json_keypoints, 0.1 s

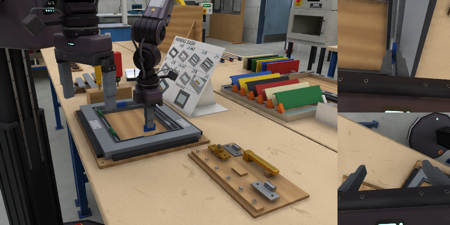R 376 -245 267, 0 0 -100, -96 26 0, 110. L 366 71 77, 0 0 -100, 71 -71 0, 6. Base. Camera 706 -700 452, -31 87 -37, 94 33 0
{"right": {"points": [376.3, -245.1, 387.1, 439.1, -262.0, 267.2, 313.7, -227.8, 267.1]}, "left": {"points": [366.2, 70.9, 197.2, 375.8, 61.4, 77.2, 357.0, 80.1, 77.1]}, "base": [0.0, 0.0, 0.000]}

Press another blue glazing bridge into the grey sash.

{"right": {"points": [376.4, -245.0, 387.1, 439.2, -262.0, 267.1, 313.8, -227.8, 267.1]}, "left": {"points": [366.6, 71.8, 196.6, 374.0, 64.5, 76.6, 359.6, 78.9, 76.6]}, "base": [0.0, -0.1, 0.000]}
